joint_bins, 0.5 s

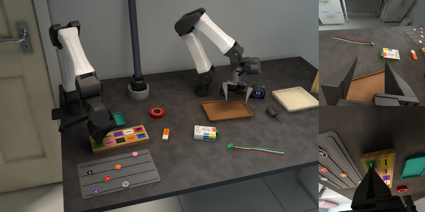R joints 14 1 121 54 74 -79, 323 -227 37, -1 28 -96, -100 -7 -1, 1. L joints -52 -30 154 39 36 112, 300 342 118, 75 -37 -56, -43 -90 2, 75. Camera 1180 -256 853, -76 23 -61, 27 96 3

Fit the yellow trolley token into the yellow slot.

129 116 124 142 128 129 0 128 128 128 128 128 128 255
